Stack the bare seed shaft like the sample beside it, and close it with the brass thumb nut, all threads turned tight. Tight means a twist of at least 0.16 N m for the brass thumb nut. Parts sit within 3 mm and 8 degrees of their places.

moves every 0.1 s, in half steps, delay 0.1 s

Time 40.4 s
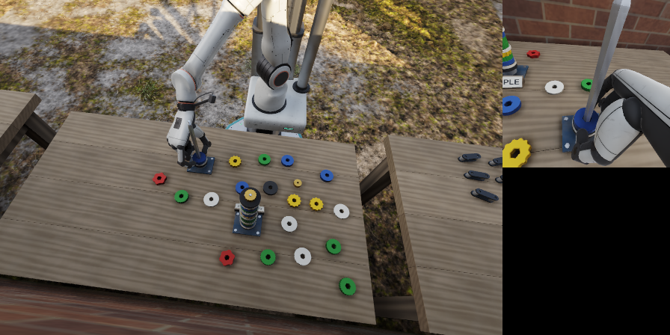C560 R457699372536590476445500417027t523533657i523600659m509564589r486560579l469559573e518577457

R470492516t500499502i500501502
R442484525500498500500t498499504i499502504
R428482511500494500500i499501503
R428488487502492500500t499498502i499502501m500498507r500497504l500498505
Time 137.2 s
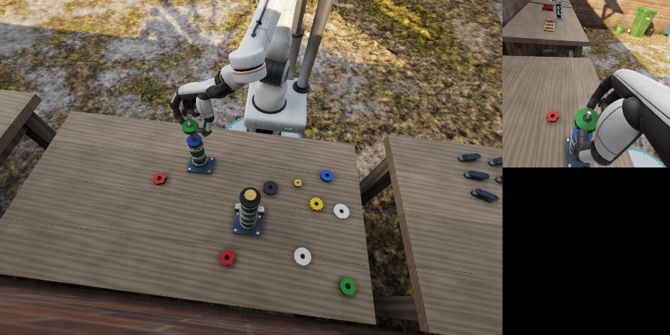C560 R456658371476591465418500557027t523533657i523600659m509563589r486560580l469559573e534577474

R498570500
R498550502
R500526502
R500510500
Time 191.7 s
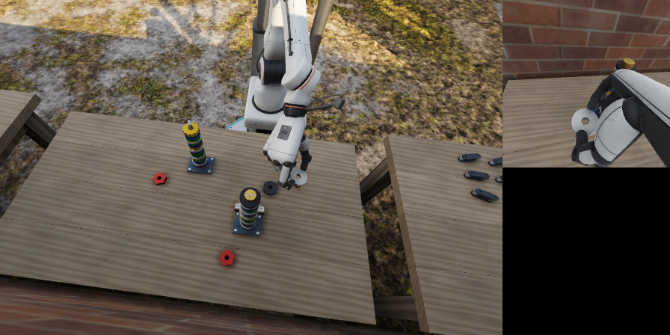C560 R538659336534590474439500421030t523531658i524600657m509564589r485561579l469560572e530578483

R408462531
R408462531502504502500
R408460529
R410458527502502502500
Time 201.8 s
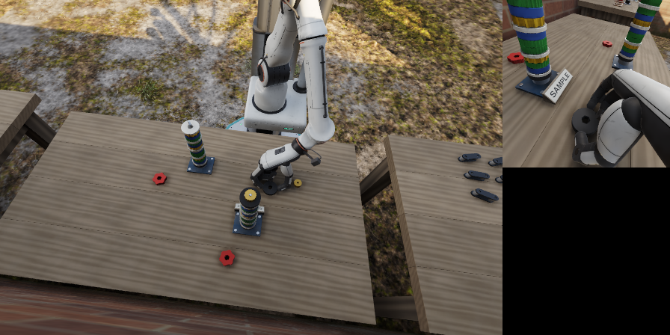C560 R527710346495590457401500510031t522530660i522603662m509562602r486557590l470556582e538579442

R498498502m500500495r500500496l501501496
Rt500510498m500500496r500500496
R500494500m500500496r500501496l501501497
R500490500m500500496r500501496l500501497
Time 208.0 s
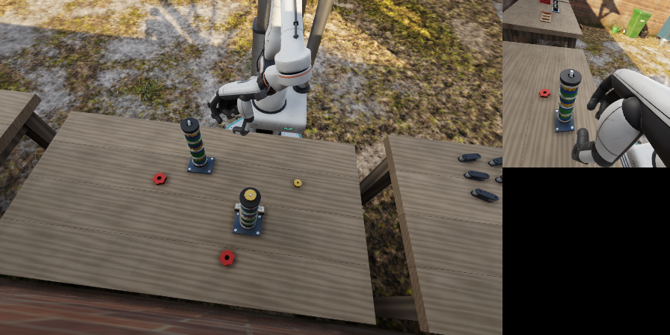C560 R494657372481595473416499554023t523535655i524597656m509562606r486557594l470555585e529577477

R584560473516476488500t501503500m500500499
R582562469518476488500t501501500
R584562465520476488500
R582560467518478488500
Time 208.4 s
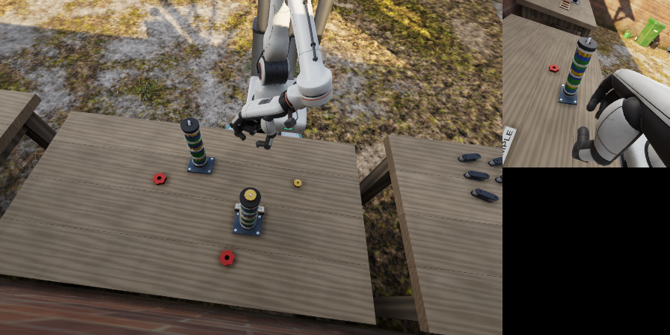C560 R511669367490598482409498541021t524537654i524596656m509562605r486557594l470555585e530576464

R584562469514482490500m500500501
R586562471512486492500
R586562473510490494500
R586562471508490494500
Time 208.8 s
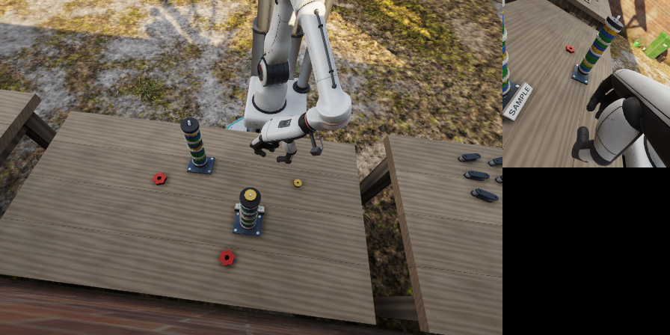C560 R532685360496600494404498529021t524536654i524596656m509562606r486557594l470555585e536578448

R582562473506490494500
R580568473506490494500
R576570475504492496500
R556564482502494496500
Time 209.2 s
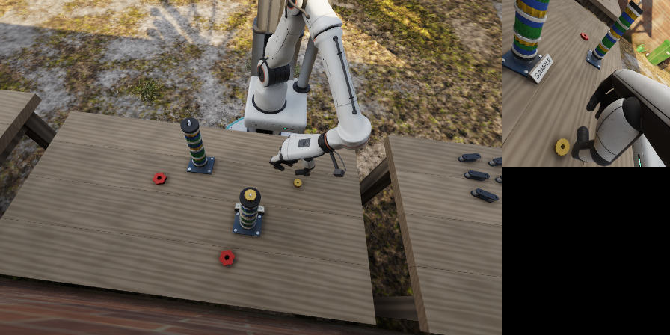C560 R550700354498600499403498523021t524536654i524596656m509562606r486557594l470555585e545583433

R534552490
R516530496500498496500
hold
hold
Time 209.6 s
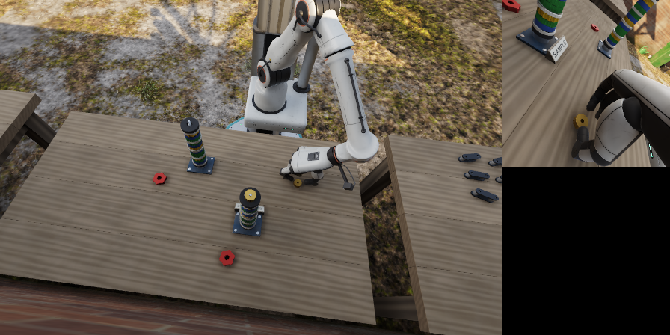C560 R555707353499600500402499521021t524536654i524596656m509562606r486557594l470555585e549586428

hold
R496512502
R496524504
R496522504
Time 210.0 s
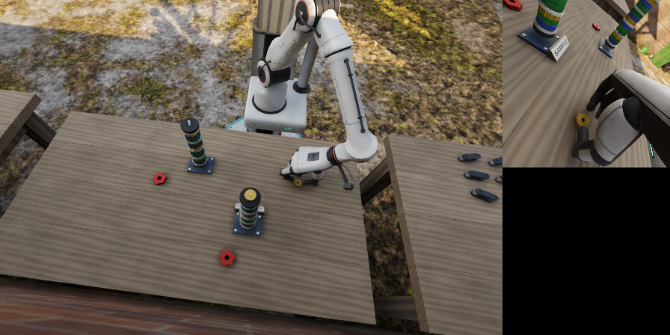C560 R554709353499600500402499521021t524536654i524596656m509562606r486557594l470555585e549587427

R498512502
R498504500
hold
hold
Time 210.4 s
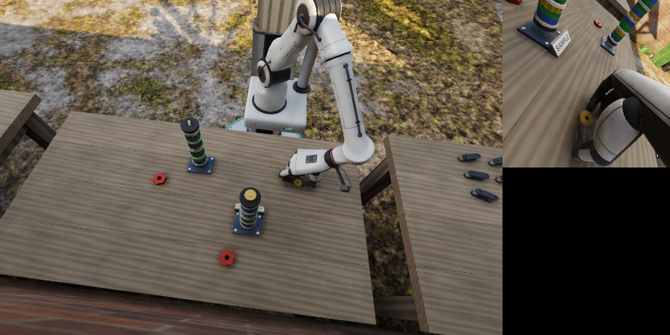C560 R554712353499600500402500521021t524536654i524596656m509562606r486557594l470555585e549587426

R500500502
Rt500503500i500498500
Rt500505500i500496500
Rt500505500
Ri500496500
Rt500497500i501496501
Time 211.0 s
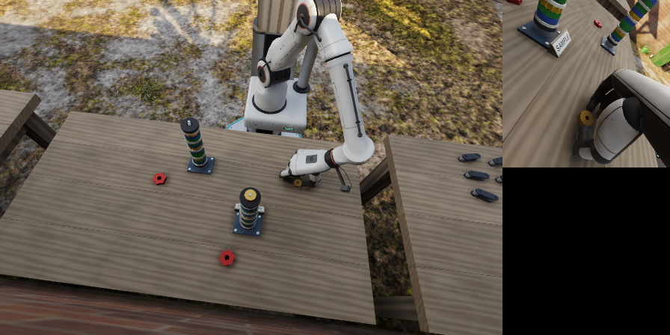C560 R554712353499600500402500521015t524541655i524593656m509562606r486557594l470555585e550587426

Ri501496501
Rt500500499i500499500m500500499
Rt500505498i500497498m500500496r500500497l500501497
Rt501509498i501495497m500499495r500500496l501500496
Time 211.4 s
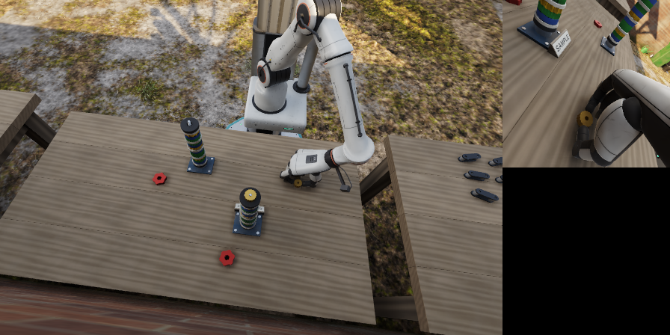C560 R554712353499600500402500521015t524539654i525590656m509562604r486557593l470556584e549587426

Rt501508498i501494497m500500495r500500496
Rt501509498i501492497m500500495r500500496l501501496
Rm500500495r500500496l501501496
R498496502m500500496r500500496
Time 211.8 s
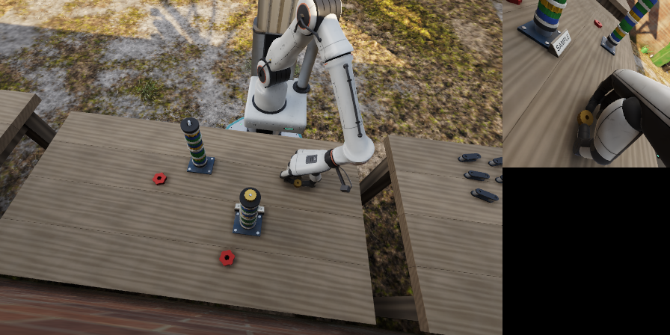C560 R554712353500600500402500521012t524542654i525589655m509562599r486557589l470556580e550587426

R498492502m500500496r500501496l500501497
R496484500m500500496r500501496l500500497
R488462500500496500500m500500496r500501496l500501497
R478438502500488500500m500501496r499501496l500501497
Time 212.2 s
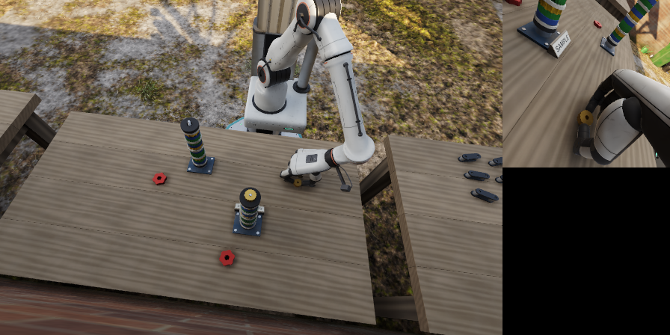C560 R554710353500600500402500520012t524542654i525589656m509561593r486558584l470557576e548586428

R460424504500480500500
R446418506500474500500
R438418507500468500500m500502499r500502499l500501499
R434420507500466500500
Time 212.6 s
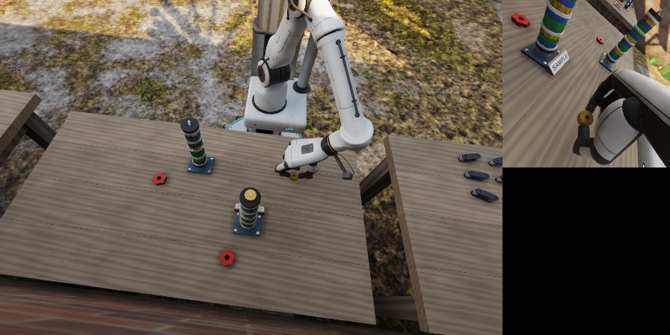C560 R545693354501600500400501504012t524542654i525589656m509563590r486558581l469558573e539579444

R430422507500466502500
R430422507498466502500r499502499
R430424509498464502500
R430426511500464502500
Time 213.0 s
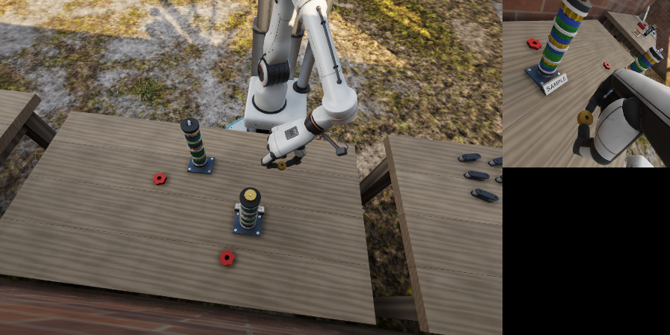C560 R528674355501600500404501473013t524542654i525589656m509564589r485561580l469559572e530576464

R428426511500466502500
R430428511498468502500
R430428511498470502500
R428426513498472502500
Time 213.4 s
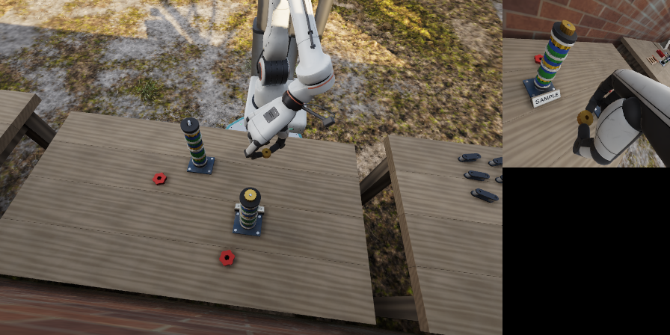C560 R514660357501600500412501452013t524542654i525589656m509564589r485561580l469559572e529578481

R426426513500474502500
R426430515500478502500
R422434517498480502500
R418436519498482502500
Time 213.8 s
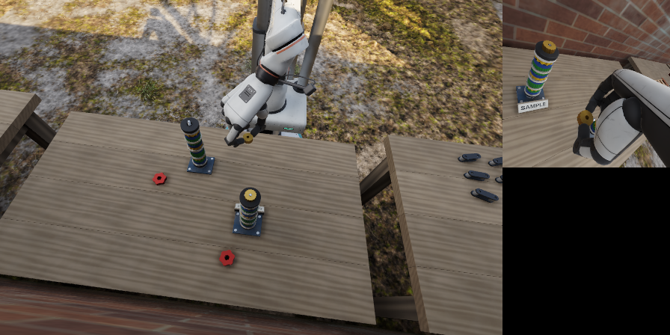C560 R498644360501600500423501436013t524542654i525589656m509564589r485561580l469559572e535580489

R414448521500484502500
R410460523500484502500
R406476527498478502500
R404490529498474502500
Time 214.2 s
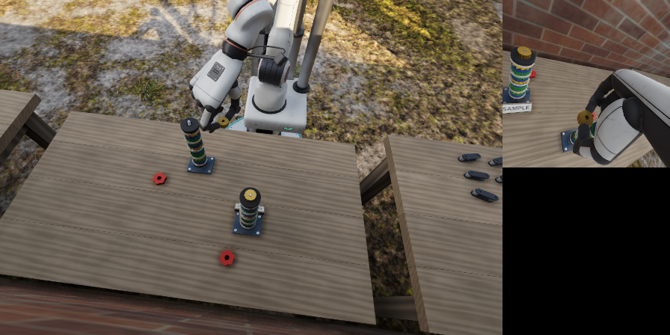C560 R479634365502600500433501426013t524542654i525589656m509564589r485561580l469559572e542580485

R406508529500472502500
R412522527500472504500
R436536521500478504500
R460540512500486502500
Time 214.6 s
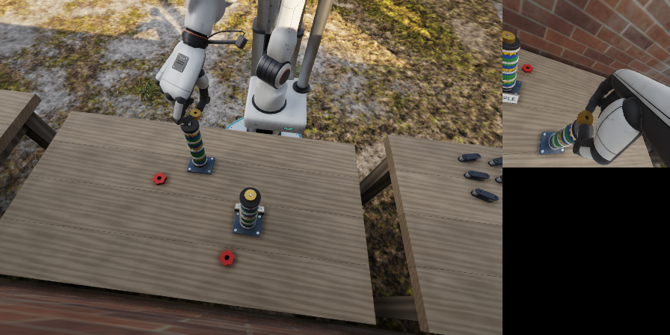C560 R459637371501600500450500413013t524542654i525589656m509564589r485561580l469559572e542578476

R484524506
R498508502
R502498500
R502498500500500502500
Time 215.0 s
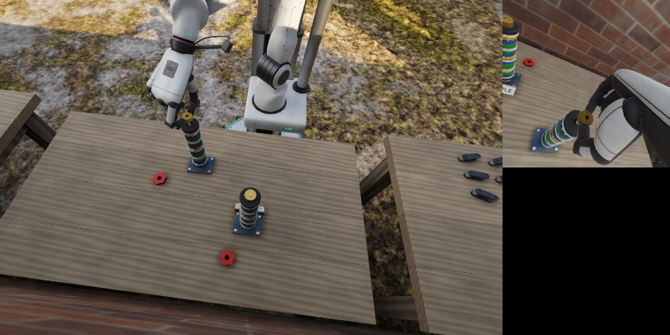C560 R455641372501600500454500411013t524542654i525589656m509564589r485561580l469559572e542578474

R500500500
R500506500
R502512500
R502514500
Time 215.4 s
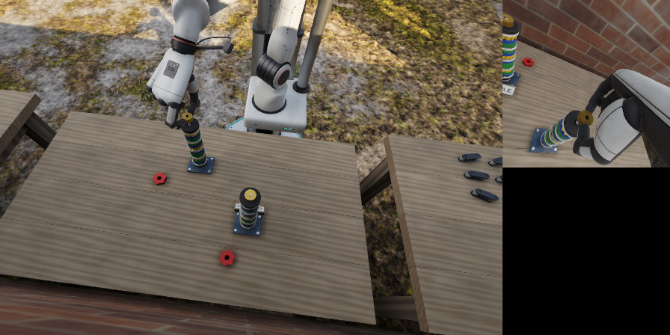C560 R455642372500600500454500411013t524542654i525589656m509564589r485561580l469559572e542578475

R500510500
R500508500
R500508500
R500508502
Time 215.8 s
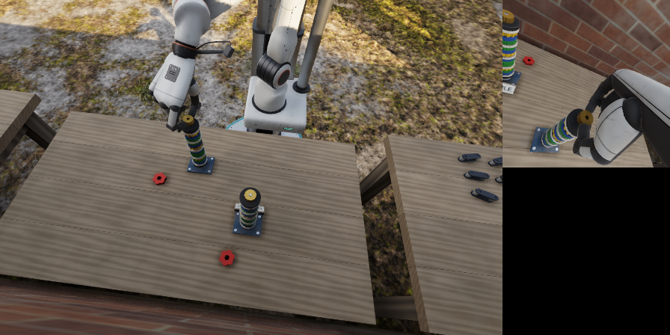C560 R455645372500600500454500411013t524542654i525589656m509564589r485561580l469559572e542578474

R500508502
hold
hold
R500500500500514500500
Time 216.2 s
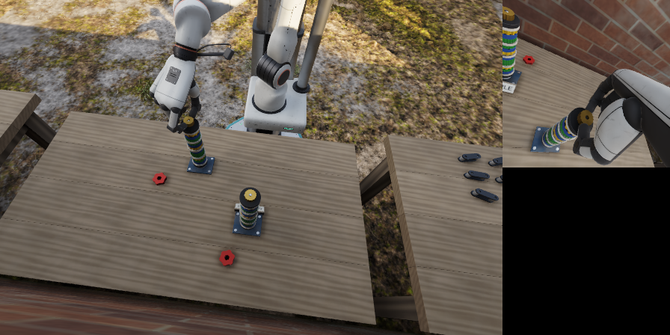C560 R455646372500600500454500411013t524542654i525589656m509564589r485561580l469559572e542578474

R500500502500532500500
R502500502500542500500t500508497i501492498
R502500502500548500500
R502500502500550500500
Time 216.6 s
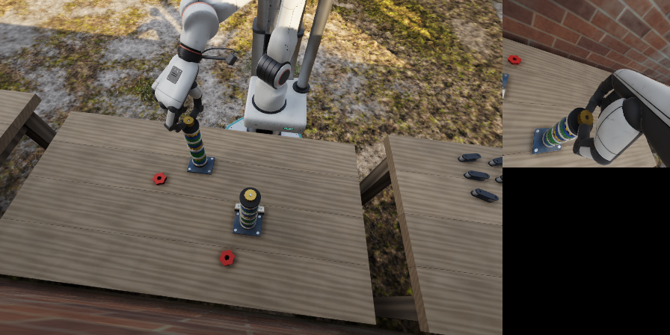C560 R456646372501600500430500429013t524542654i525589656m509564589r485561580l469559572e543579478

R502502500502552500500
R502502500502556500500
R502500500502560500500
R502502500502566500500
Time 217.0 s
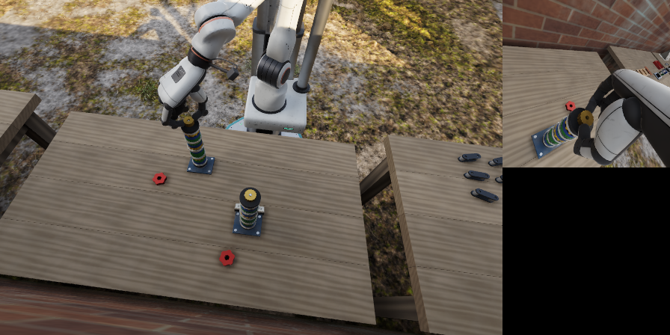C560 R456646373501600499407500464013t523542654i525589656m509564589r485561580l469559572e539578478

R502502500502574500500
R502502500502578500500
R502502500502572498500
R502502500504544498500
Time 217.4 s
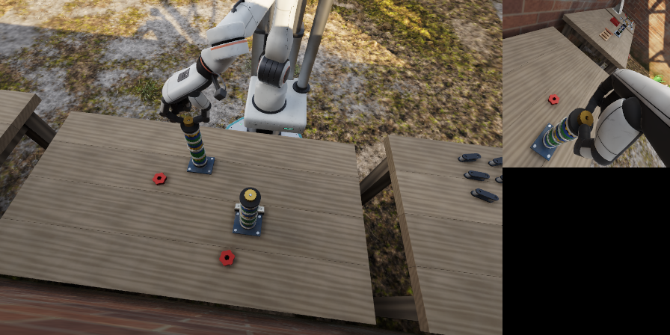C560 R456646373499600498402499519014t523541654i525589656m509564589r485561580l469559572e532576468

hold
hold
R500500500i501493497
Rt501504499i501497499
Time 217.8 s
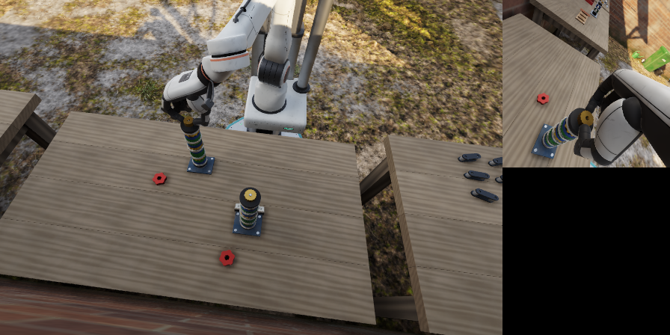C560 R456646373499600500403499526013t523542654i525589656m509564589r485561580l469559572e531576465

R500498500t500499500i500499500
R500494500i500501500
R500490500t500498500i500501500
R500486500t500498500i500502500
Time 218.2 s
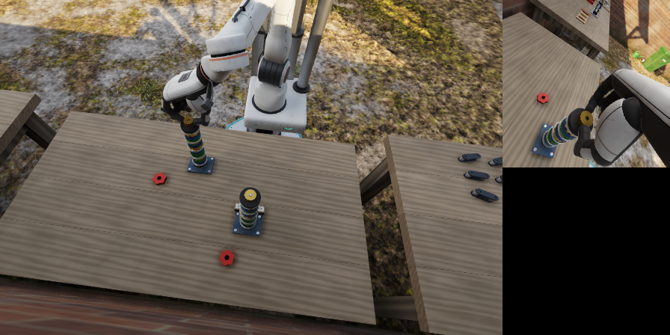C560 R456645373500600500403500526016t522540654i525590657m509564589r485561580l469559572e531576465

R500484500t500497500i500503500
R506478498t499492501i498510499m500498506r500500504l500500503
R512472496t496488510i497514508m500497510r500499506l500499505
R516478494t497487518i497517519m500497511r501495507l502495506
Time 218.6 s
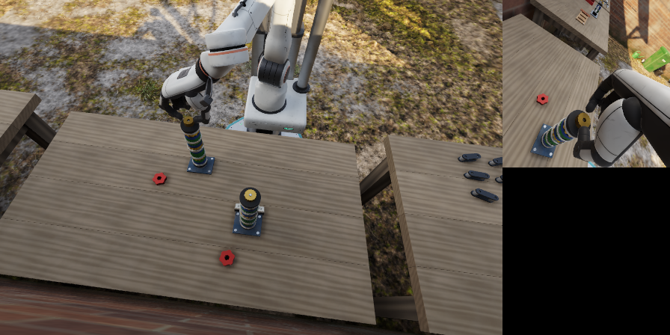C560 R458640372500600500403500526028t521532657i523600658m509562595r485561583l468559575e530576465

R516492494t500485519i499512519m500500509r500497508l501497507
R514500494t503491512m500501506r500500505l500500504
R514502494t502496505i500505504r500501505l500501504
R508504496m499500502r500500503
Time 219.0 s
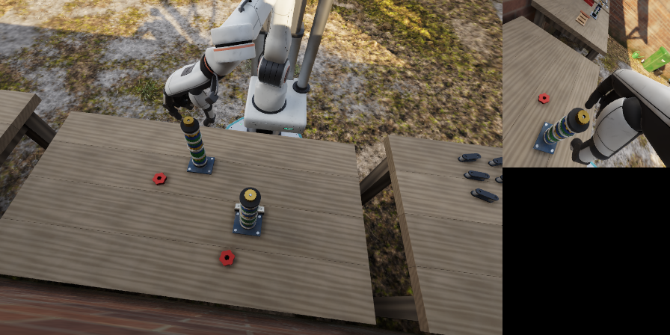C560 R461639371500600500403500526048t522518676i522612677m509562604r486558590l469557581e530576464

R502506500t499498501
R500508502t500498500r500499502l501499501
R500506502l501499501
hold
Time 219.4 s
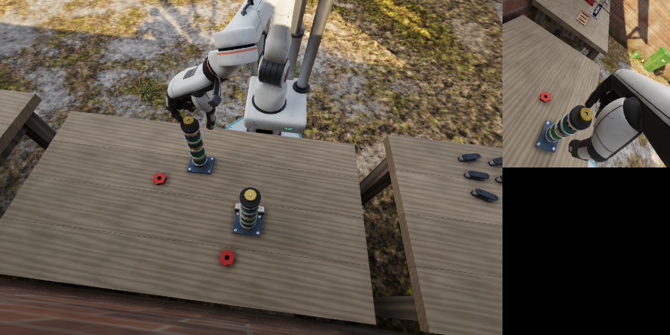C560 R461641370500600500403500526051t521517677i521616678m508562605r486557593l469556584e530576464

hold
hold
R510500504
R522502510
R534502518500496500500
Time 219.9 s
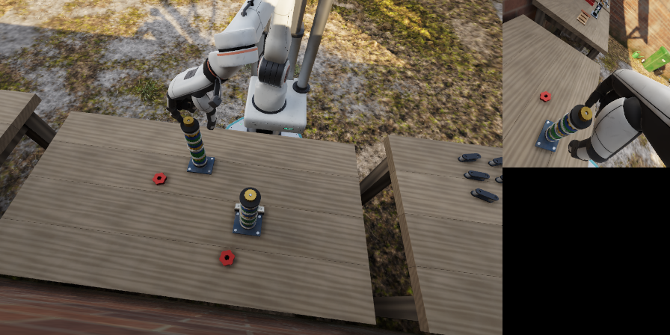C560 R463641371500600500403500526051t522517677i521617678m508562605r486557594l470555584e531576466

R542500520500492500500
R546500506500490498500
R542500488500490498500i501492500
R528500468500488498500i503490500
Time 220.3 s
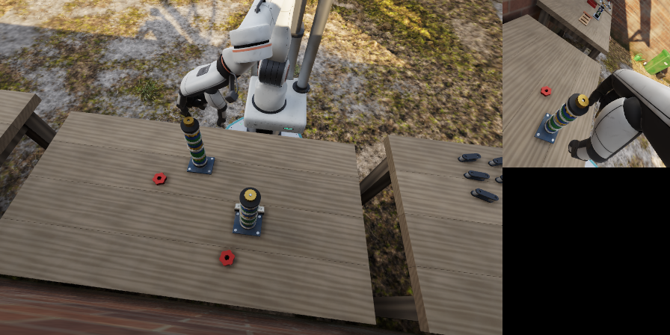C560 R471641374499600500402500521055t522517677i518624678m508562605r486557594l470555584e532577472

R510500456500486498500i505488500
R482500458500486500500
R464502474500486498500i503502500
R458500500500488498500i502507501
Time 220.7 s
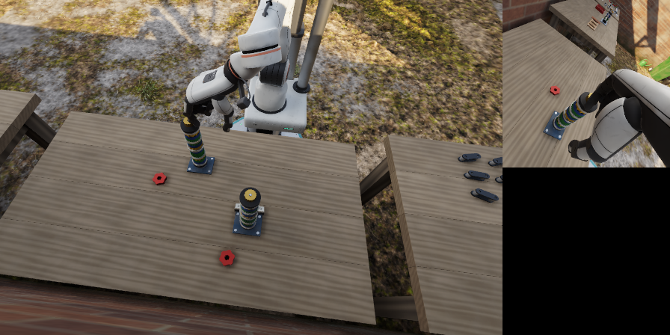C560 R472641366499600500401499514046t522517677i522606677m508562605r486557594l470555584e531576467

R458500522498490500500i500510501
R472500542498490500500i498513501
R490500554500492500500i496514501
R516502554500494500500i494504500
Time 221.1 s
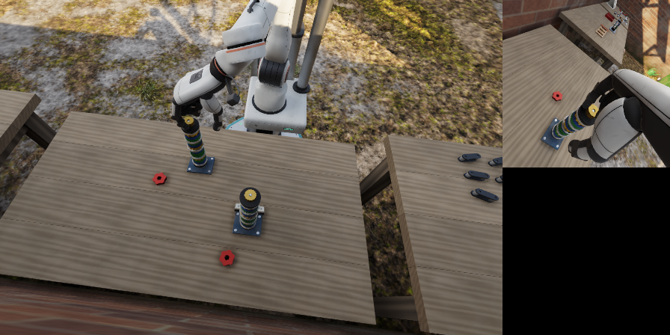C560 R465641372500600500400500503054t522517677i525624678m508562605r486557594l470555584e534577474

R534500536500494500500i497497500
R542500510500492500500i498493500
R540500488500490500500i499490500
R526498470500490500500i502487500
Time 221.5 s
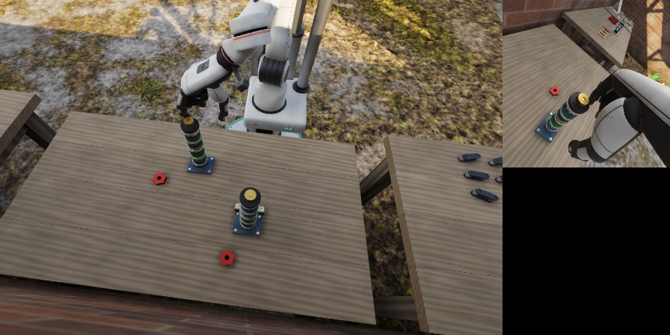C560 R471642376500600499400500499057t522516677i517628677m508562605r486557594l470555584e535578481

R510498454500486498500i504485500
R484500450500482500500i504494500
R464502470500484500500i503502501
R456502500500488498500i502507501
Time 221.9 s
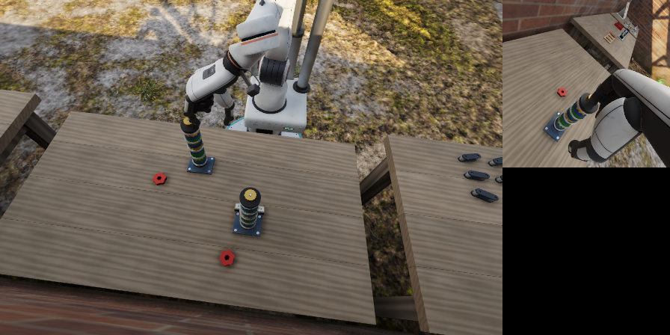C560 R471641368499600500400499490045t522516677i523605677m508562605r486557594l470555584e534577476

R456502522500490498500i500511501
R470504542500490500500i497516501
R487504558500492500500i495518501
R511504560500496500500i493507500
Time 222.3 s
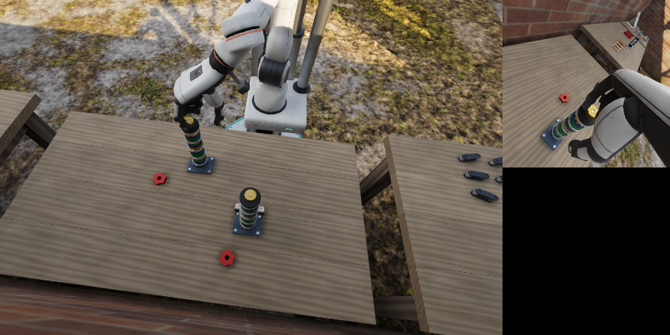C560 R465642374500600500402500481056t522517677i524626678m508562605r486557594l470555584e538579481

R532500538498494500500i496496500
R540500510500492500500i498493500
R538500486502492500500i500490500
R526500468502490498500i503488500
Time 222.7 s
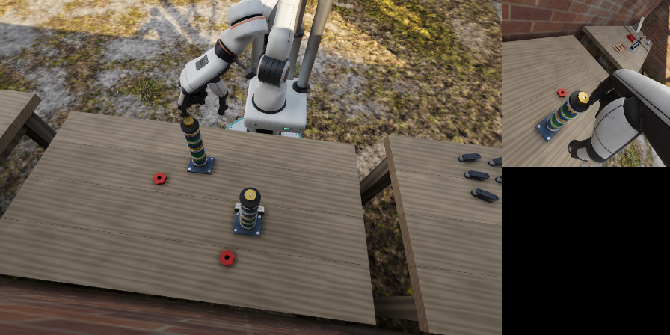C560 R471642380499600499403499477057t522516677i517627677m508562605r486557594l470555584e539581489

R512500452500486498500i504489500
R492500446498480498500i505487500
R478500444498474498500i506487500
R472500460498468498500i506486500
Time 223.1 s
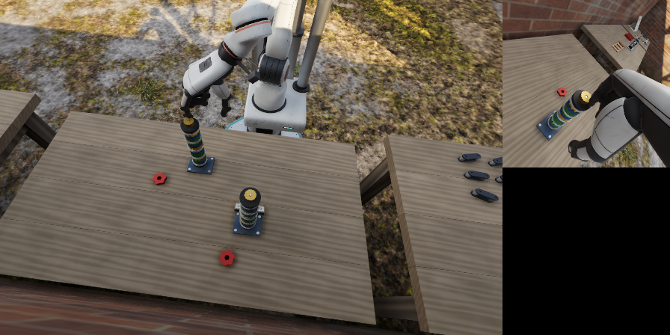C560 R469641378499600501402499480055t522516677i517624677m508562605r486557594l470555584e538579483

R474500484498468498500i507479501
R486498512i504480501
hold
Ri500487500
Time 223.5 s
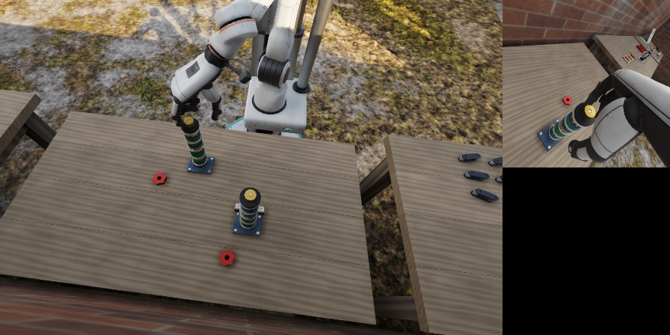C560 R464641373500600500406500466052t522516677i525617678m508562605r486557594l470555584e540579483

hold
R502502506i499487499
R502502510
R502502516i498487499
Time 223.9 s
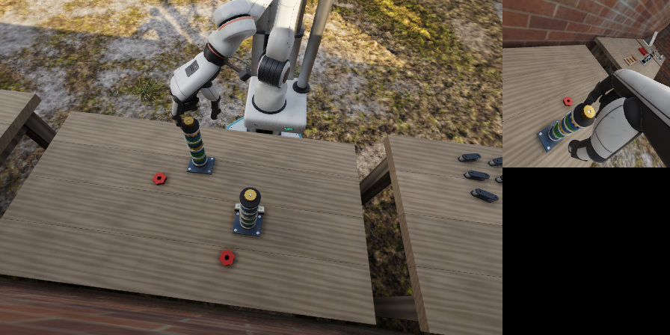C560 R464641373499600499407499464052t522517677i525618679m508562605r486557594l470555584e540579484

R504502518
R504500518i498485499
R506500516i498483498
R508502516502500498500i498482498
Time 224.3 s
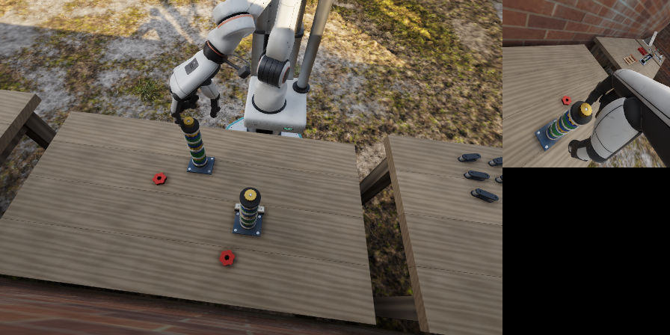C560 R463641376499600499407499464053t522517677i522620678m508562605r486557594l470555584e542580485

R510500512i500482498
R512500510i502483499
R514500508
R514500508i504485500
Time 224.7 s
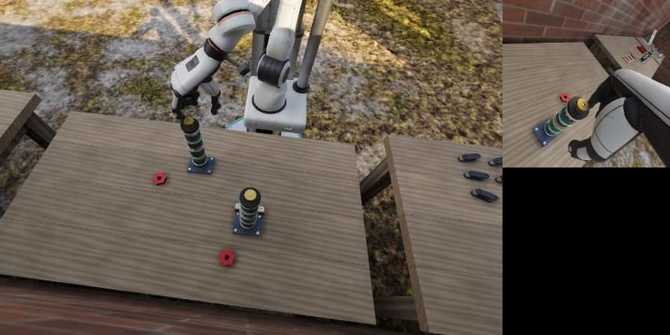C560 R464642379500600500406500465050t522517677i519615677m508562605r486557594l470555584e543581487

R514500504i504487500
R514500502i503493500
R516500500i503496500
R514500498i503499500
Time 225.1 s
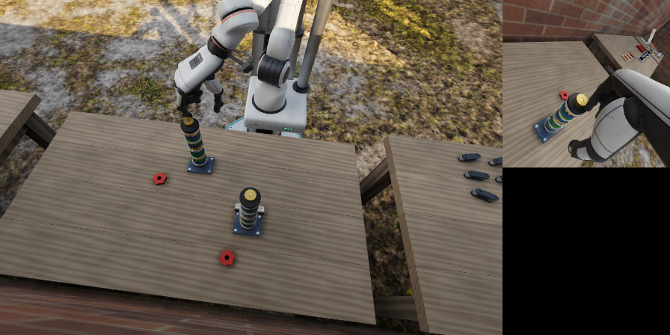C560 R466641381500600500406500465046t522517677i521606677m508561605r486557594l470555584e544581490

R512500498i502502500
R512502498i502505501
R512502496i501507501
R512502494i501508501
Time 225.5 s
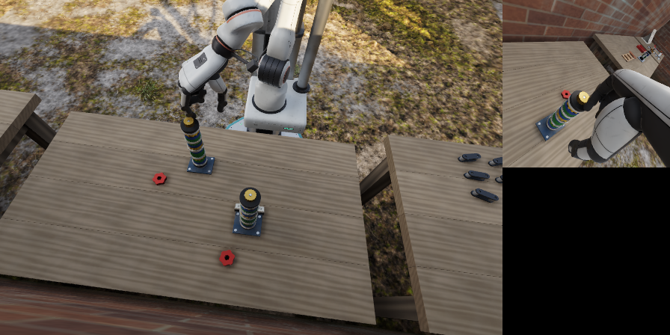C560 R469641381500600500406500465046t522517677i522607678m508562605r486557594l470555584e543582491

R510502492i501508500
R510502492i501509500
R510500490i501510500
R508500488i501510500
